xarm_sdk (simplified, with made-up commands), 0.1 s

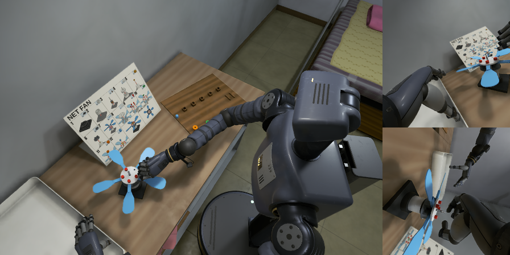R 574 -47 165, 87 -19 -46, 24 97 6, 12, tips 17 28 106, 18 67 107, 7 44 74, -10 40 66, -21 39 60. L 669 213 151, 16 -54 -82, -67 55 -50, 96, tips 15 12 123, 21 -106 124, 4 -106 125, -13 -107 122, -28 -104 102. Base. Camera 358 361 1088, 2 -57 -82, -99 -11 5
right.set_servo_cartesian([574.2, -47.1, 164.8, 172.7, 62.3, 159.5])
right.set_gripper_position(109)
right.move_thumb(17.4, 27.8, 106.3)
right.move_index(17.6, 66.7, 107.4)
right.move_middle(6.6, 43.5, 73.8)
right.move_ring(-9.7, 40.5, 66.3)
right.move_little(-21.2, 39.2, 59.7)
left.set_servo_cartesian([668.5, 213.2, 150.7, -148.7, -15.8, -139.1])
left.set_gripper_position(850)
left.move_thumb(15.1, 12.0, 123.1)
left.move_index(21.1, -105.7, 124.2)
left.move_middle(4.0, -106.2, 125.3)
left.move_ring(-12.5, -106.9, 121.5)
left.move_little(-28.1, -104.4, 102.2)
base.move(0.0, 0.0, 0.0)

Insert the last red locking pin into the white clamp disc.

right.set_servo_cartesian([541.0, -86.9, 156.7, 175.0, 54.2, 160.9])
right.set_gripper_position(107)
right.move_thumb(17.0, 27.8, 106.2)
right.move_index(16.8, 66.4, 107.3)
right.move_middle(6.6, 43.5, 73.9)
right.move_ring(-9.7, 40.6, 66.4)
right.move_little(-21.0, 39.1, 59.8)
left.set_servo_cartesian([668.3, 212.6, 151.1, -148.8, -15.7, -139.1])
base.move(0.0, -0.1, 0.0)
